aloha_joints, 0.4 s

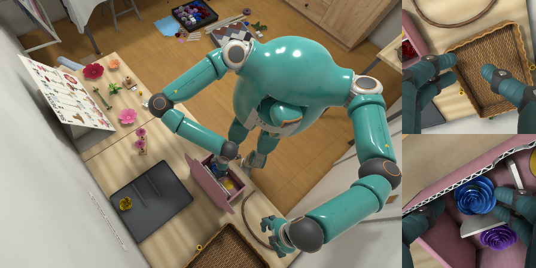R joints 69 54 -77 122 72 -85 52, 324 -159 39, -5 -8 -100, 85 52 -8, 54, tips 0 -36 145, 12 35 146, -12 35 146. L joints 104 31 -73 55 97 -97 -100, 569 64 278, -1 0 -100, 83 55 -1, 26, tips 0 22 146, 12 -21 147, -12 -21 147. Torso joints 483. Base. Camera 674 -187 1050, -43 -8 -90, -32 94 7
[1.815, 0.541, -1.273, 0.962, 1.696, -1.695, -1.745, 0.20, 0.000, 0.022, 0.146, 0.012, -0.021, 0.147, -0.012, -0.021, 0.147, 1.196, 0.934, -1.352, 2.127, 1.254, -1.489, 0.906, 0.43, 0.000, -0.036, 0.145, 0.012, 0.035, 0.146, -0.012, 0.035, 0.146, 0.483, 0.000, 0.000, 0.000]

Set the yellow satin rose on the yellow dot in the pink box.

[1.815, 0.541, -1.273, 0.962, 1.696, -1.695, -1.745, 0.21, 0.000, 0.021, 0.146, 0.012, -0.020, 0.147, -0.012, -0.020, 0.147, 1.239, 0.961, -1.312, 2.168, 1.321, -1.528, 0.918, 0.45, 0.000, -0.039, 0.145, 0.012, 0.038, 0.146, -0.012, 0.038, 0.146, 0.483, 0.000, 0.000, 0.000]
